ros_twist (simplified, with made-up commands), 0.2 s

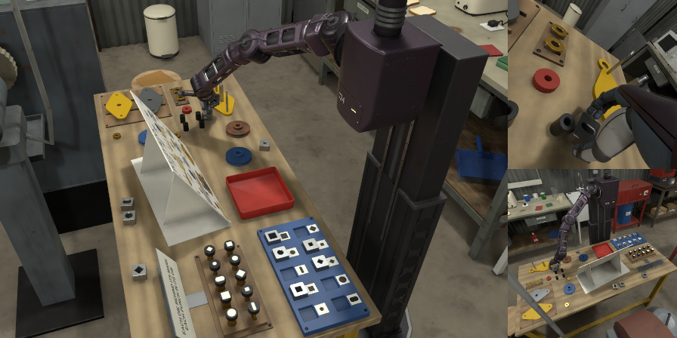R 334 -626 844, 0 0 -100, -47 -88 0, 45, tips 13 10 104, 20 68 106, 6 68 105, -9 34 56, -18 33 49. Base. Camera 666 850 1843, -25 -72 -65, -94 33 1

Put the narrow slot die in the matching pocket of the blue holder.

twist: {linear: {x: 0.000, y: 0.000, z: 0.000}, angular: {x: 0.00, y: 0.00, z: 0.00}}
gripper: {position: 0.044}
thumb: {thumb_x: 0.000, thumb_y: 0.012, thumb_z: 0.000}
index: {index_x: 0.000, index_y: -0.012, index_z: 0.000}
middle: {middle_x: 0.000, middle_y: -0.012, middle_z: 0.000}
ring: {ring_x: 0.000, ring_y: 0.000, ring_z: 0.000}
little: {little_x: 0.000, little_y: -0.003, little_z: 0.006}
cmd_vel: {linear: {x: 0.000, y: 0.000}, angular: {z: 0.00}}
